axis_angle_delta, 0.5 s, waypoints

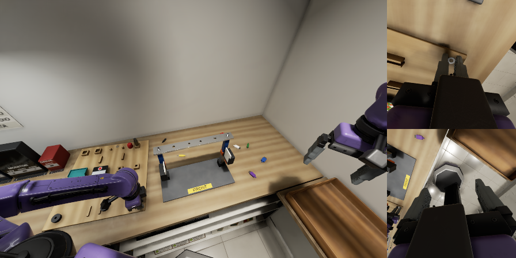R 406 -288 357, 0 0 -100, -34 -94 0, 94. L 289 300 22, 0 0 -100, -83 -56 0, 16. Base. Camera 130 19 684, 71 17 -69, 23 -97 0

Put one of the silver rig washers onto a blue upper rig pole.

right position: 0.0 0.0 0.0
left position: 2.2 -0.5 7.0; rotation: -0.98 0.06 0.18 0.1; gripper: 1.4
base: 0.0 0.0 0.0
